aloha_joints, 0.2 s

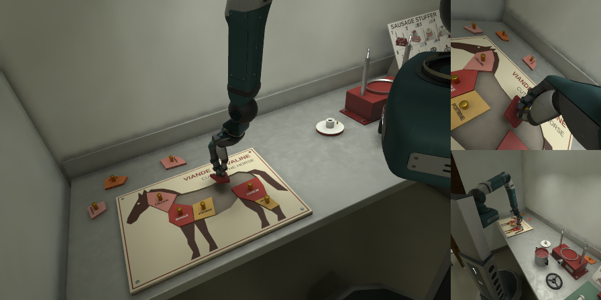R joints 3 67 104 -19 24, 574 -2 70, -9 25 -96, 91 -38 -18, 2, tips 15 37 124, 23 50 125, 6 59 125. Torso joints 828. Base. Camera 132 556 637, 49 -66 -57, -85 -51 -14
[0.058, 1.162, 1.809, -0.327, 0.416, 0.02, 0.015, 0.037, 0.124, 0.023, 0.050, 0.125, 0.006, 0.059, 0.125, 0.828, 0.000, 0.000, 0.000]

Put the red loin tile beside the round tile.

[0.053, 1.181, 1.787, -0.320, 0.408, 0.00, 0.014, 0.043, 0.123, 0.023, 0.050, 0.124, 0.006, 0.054, 0.123, 0.828, 0.000, 0.000, 0.000]
